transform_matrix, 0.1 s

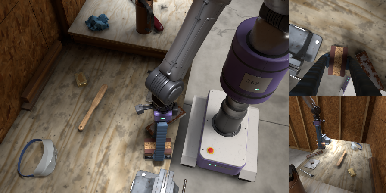R 571 -372 77, 0 -1 -100, -96 -28 0, 60. Camera 1052 -299 1139, -55 -15 -83, -25 97 0
matrix: 0.276 -0.961 0.004 0.571 -0.961 -0.276 -0.005 -0.372 0.006 -0.002 -1.000 0.077; gripper: 0.060

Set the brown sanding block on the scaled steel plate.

matrix: 0.277 -0.961 0.003 0.571 -0.961 -0.277 -0.006 -0.372 0.006 -0.001 -1.000 0.073; gripper: 0.047
